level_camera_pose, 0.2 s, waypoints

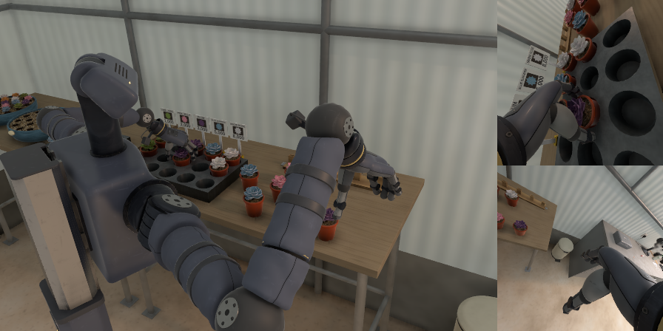R 183 486 702, 0 100 0, 80 0 59, 96, tips 15 -12 123, 21 106 124, 4 106 125, -13 107 122, -28 104 102. L -308 807 1524, 1 96 28, -100 0 4, 83, tips 15 2 124, 24 -95 126, 7 -96 125, -10 -41 61, -21 -40 55. Base. Camera 875, -3 49 87, 100 6 0
R546622425500600500580500559096t500500500i500500500m500500500r500500500l500500500 L423702631501596528400500504083t500500500i500500500m500500500r500500500l500500500 B500500500

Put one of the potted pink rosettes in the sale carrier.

L423699631501596528400500504083m500499500r500500502l500500501
